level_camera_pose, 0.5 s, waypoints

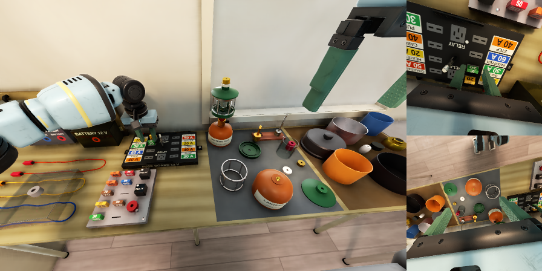R 210 91 173, 0 100 0, -100 0 -8, 110. L -224 386 397, 1 100 0, -100 1 -8, 39. Base. Camera 454, 0 68 73, 100 0 0
R553523293500600500400500492110 L444597349501600500400501492039 B500500500

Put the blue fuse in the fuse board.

R552523293 L437593312501600500400501492039
